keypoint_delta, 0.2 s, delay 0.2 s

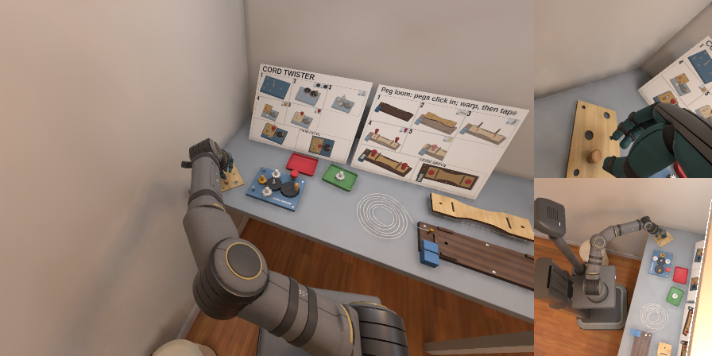R -140 555 493, 0 100 0, 22 0 98, 21, tips 13 22 104, 21 55 105, 5 55 105. Base. Head 7 50. Camera 617, 0 76 65, 100 0 0

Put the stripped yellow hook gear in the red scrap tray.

R564472499485500501515499501t500498501i499504500m501504500 B500500500
